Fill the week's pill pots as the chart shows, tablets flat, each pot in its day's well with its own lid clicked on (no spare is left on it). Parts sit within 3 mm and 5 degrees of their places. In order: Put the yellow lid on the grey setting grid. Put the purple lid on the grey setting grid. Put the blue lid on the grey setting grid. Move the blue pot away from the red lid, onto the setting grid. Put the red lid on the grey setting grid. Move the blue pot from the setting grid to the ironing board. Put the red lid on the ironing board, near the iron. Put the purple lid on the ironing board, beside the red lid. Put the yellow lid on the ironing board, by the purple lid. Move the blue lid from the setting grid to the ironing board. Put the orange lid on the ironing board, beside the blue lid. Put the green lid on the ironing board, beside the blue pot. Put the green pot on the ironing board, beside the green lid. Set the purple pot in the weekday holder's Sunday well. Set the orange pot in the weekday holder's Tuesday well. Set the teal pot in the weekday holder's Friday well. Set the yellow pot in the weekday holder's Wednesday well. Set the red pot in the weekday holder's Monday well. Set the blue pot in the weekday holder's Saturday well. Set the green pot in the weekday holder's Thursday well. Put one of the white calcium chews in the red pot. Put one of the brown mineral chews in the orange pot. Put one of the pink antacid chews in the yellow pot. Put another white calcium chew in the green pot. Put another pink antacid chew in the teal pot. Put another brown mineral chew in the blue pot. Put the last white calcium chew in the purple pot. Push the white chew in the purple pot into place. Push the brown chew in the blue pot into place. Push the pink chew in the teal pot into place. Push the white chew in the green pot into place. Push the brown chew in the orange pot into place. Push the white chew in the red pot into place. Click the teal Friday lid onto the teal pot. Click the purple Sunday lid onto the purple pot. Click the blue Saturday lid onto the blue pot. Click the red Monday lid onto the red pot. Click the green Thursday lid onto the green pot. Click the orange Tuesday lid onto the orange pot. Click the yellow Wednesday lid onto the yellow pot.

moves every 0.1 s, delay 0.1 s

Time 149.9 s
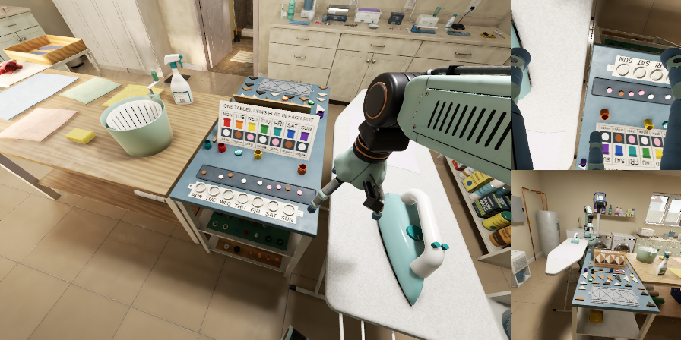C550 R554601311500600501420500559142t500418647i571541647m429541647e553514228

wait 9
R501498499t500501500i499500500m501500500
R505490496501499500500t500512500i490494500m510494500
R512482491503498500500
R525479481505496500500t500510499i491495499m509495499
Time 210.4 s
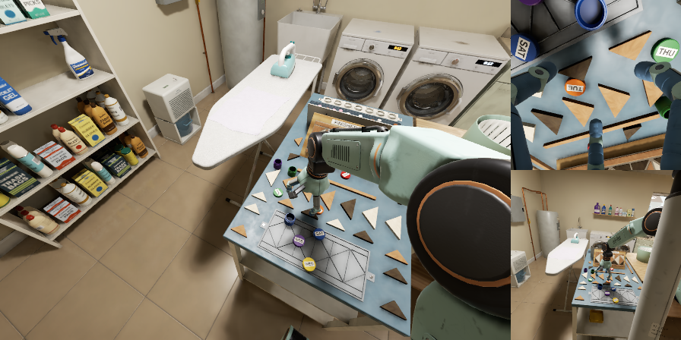C550 R551645341502600505472496596093t500445647i547527646m453527646e552538264

R533499528505467499500
R533501527504467499500
R533502528504467500500
R533502528504468501500
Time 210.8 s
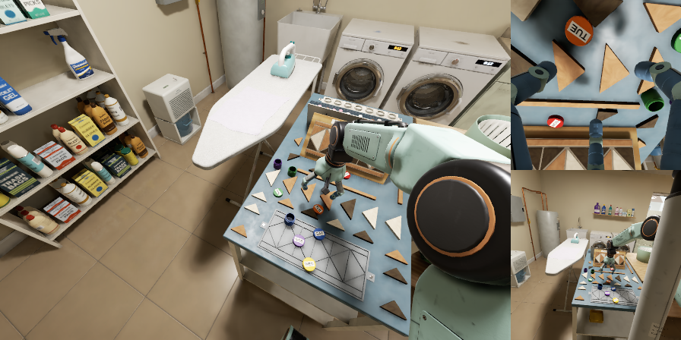C550 R565645353499599511430491570093t500445647i547527646m453527646e559546270

R534503528504467501500
R533504527504468501500
R533506528504468502500
R532507528504469502500
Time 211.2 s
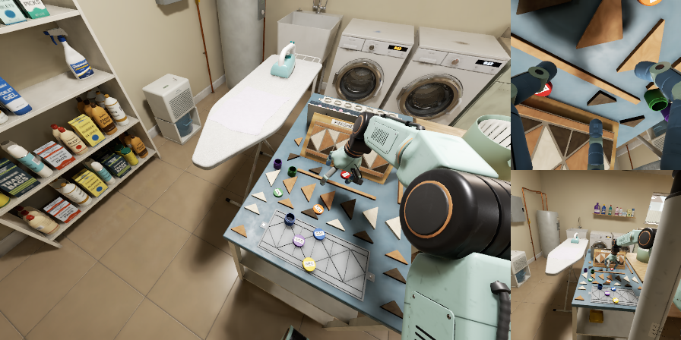C550 R580646365491599513405487528093t500445647i547527646m453527646e567562278

R526510522503475502500
R517511514502483501500
R507507507502491500500
hold
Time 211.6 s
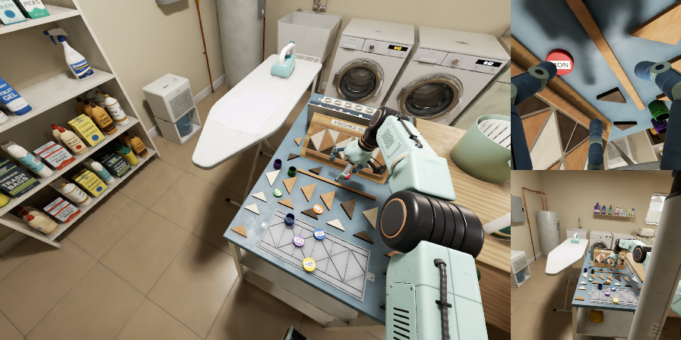C550 R589650373484598512401484495093t500445647i547527646m453527646e572583283

hold
hold
R497504504
R493509507
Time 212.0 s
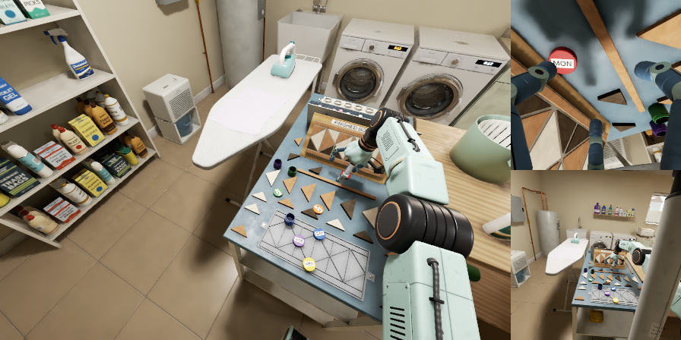C550 R589650374484598513401485494093t500445647i547527646m453527646e572585284

R493511506
R496510503
R499511501
R500513500
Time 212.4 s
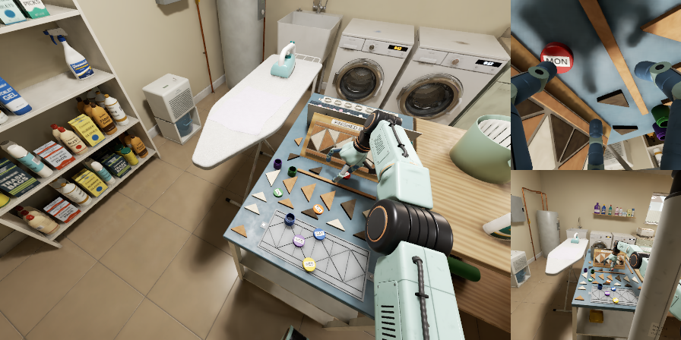C550 R587655376484598513401485494093t500445647i547527646m453527646e571591285

R500510500
R501505500
R505502496
R510502492
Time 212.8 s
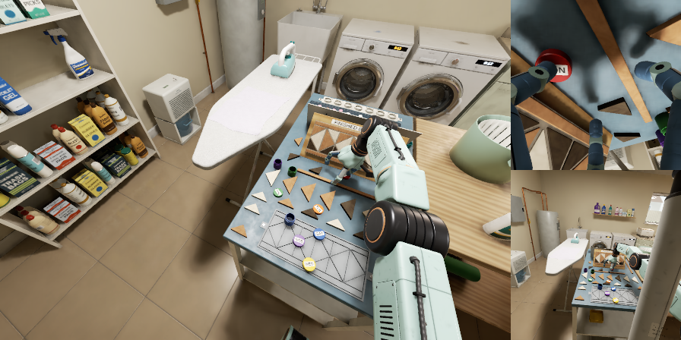C550 R587658376484598513401485494093t500446647i547527646m453527646e571589285

R512502490
R512501490
R513501489t500498500
R512501490
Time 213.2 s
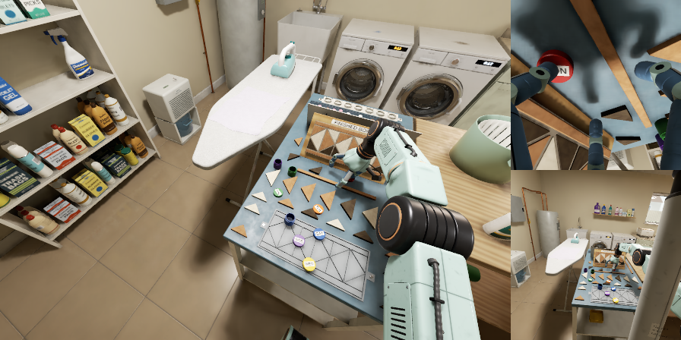C550 R592658372484598513401485494092t500447647i547527646m453527646e574582282

R512501490t500497500
R512501490
R512501490
R512501491
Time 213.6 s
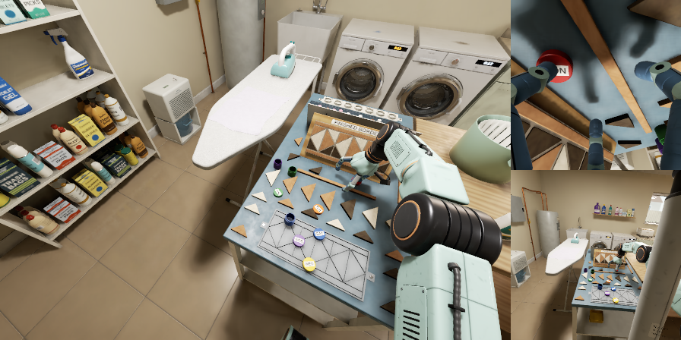C550 R598658367485598513401485494093t500446646i547527646m453527646e577577280

R512501491t500497500
R512501490
R512501490
R512501490
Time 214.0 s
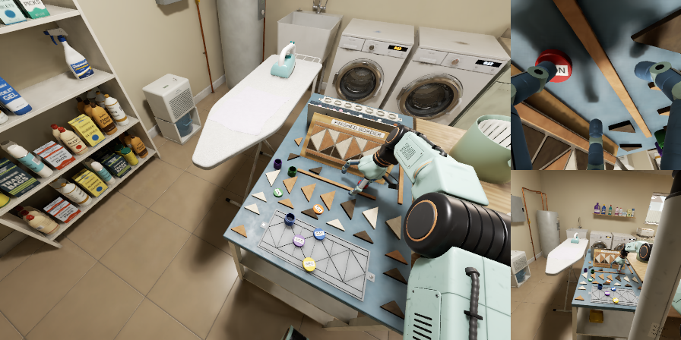C550 R603658363484598513401485494093t500445646i547527646m453527646e580574278

R512501490
R512501491
R512501490
R512501490t500499501
